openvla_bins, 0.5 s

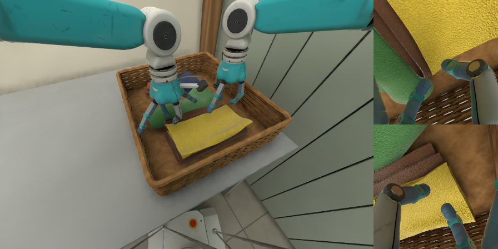R 133 -87 448, 5 69 72, 72 48 -50, 23, tips 0 -18 123, 96 0 109, 0 19 123, -92 0 112. L -47 -22 398, 3 69 73, 65 54 -53, 24, tips 0 18 123, 96 0 108, 0 -19 123, -96 0 108. Base. Head -9 52. Camera 388, 0 -62 -78

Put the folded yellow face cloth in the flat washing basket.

128 104 100 141 119 129 52 128 127 128 125 128 132 128 129 128 128 128 128 128 104 99 144 129 138 51 128 129 128 128 128 128 128 127 128 128 128 128 128 128 128 128 128
